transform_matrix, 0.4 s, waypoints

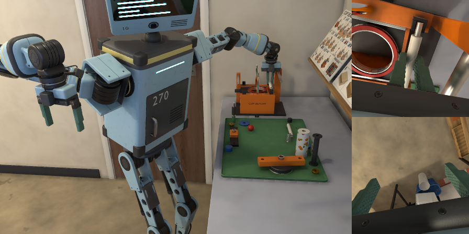R 126 -498 1234, 0 1 -100, 97 26 1, 110. L 152 853 957, -1 2 -100, 87 50 0, 15. Base. Camera 933 -906 1627, -60 67 -43, 76 64 -7
right matrix: -0.257 0.966 0.004 0.126 0.966 0.257 0.008 -0.498 0.007 0.006 -1.000 1.234; gripper: 0.110
left matrix: -0.499 0.866 -0.009 0.152 0.866 0.499 0.019 0.853 0.021 0.002 -1.000 0.957; gripper: 0.015
base: 0.000 0.000 0.000

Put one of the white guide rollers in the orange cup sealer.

right matrix: -0.257 0.966 0.005 0.126 0.966 0.257 0.007 -0.498 0.005 0.006 -1.000 1.234
left matrix: -0.499 0.866 -0.008 0.154 0.866 0.499 0.019 0.852 0.021 0.002 -1.000 0.951; gripper: 0.007
